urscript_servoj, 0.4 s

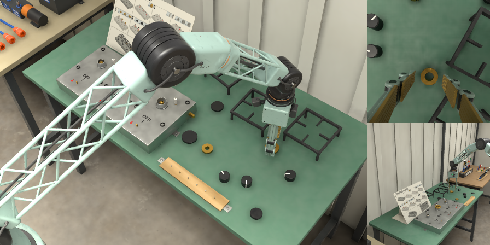R joints 18 57 74 1 49 49, 933 -295 51, -1 1 -100, 92 39 0, 75. Torso joints 147. Camera 22 -810 1435, 43 46 -78, 67 -74 -6
servoj([0.3190, 1.0001, 1.2965, 0.0103, 0.8539, 0.8495])
rq_move(146)
set_torso([0.147])

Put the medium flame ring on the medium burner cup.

servoj([0.3156, 1.0050, 1.3030, 0.0050, 0.8357, 0.8562])
rq_move(161)
